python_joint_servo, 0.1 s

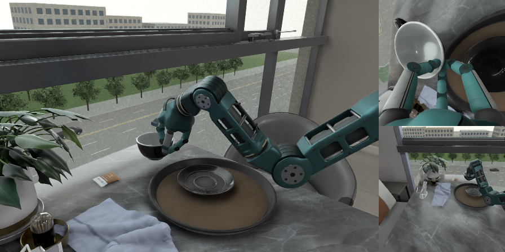R joints 17 42 95 -32 -85 -155, 604 -247 90, 19 -27 -94, -55 77 -33, 0, tips 0 -11 152, 6 3 151, -5 3 152. Torso joints 460. Camera 688 478 448, -18 -91 -36, -98 18 4
arm.servo_j([0.288, 0.738, 1.660, -0.558, -1.486, -2.711])
arm.gripper.move(0.000)
arm.move_thumb(0.000, -0.011, 0.152)
arm.move_index(0.006, 0.003, 0.151)
arm.move_middle(-0.005, 0.003, 0.152)
torso.move(0.460)

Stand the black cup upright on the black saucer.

arm.servo_j([0.186, 0.672, 1.817, -0.753, -1.662, -2.635])
arm.gripper.move(0.028)
arm.move_thumb(0.000, 0.014, 0.136)
arm.move_index(-0.023, -0.014, 0.126)
arm.move_middle(0.024, -0.013, 0.126)
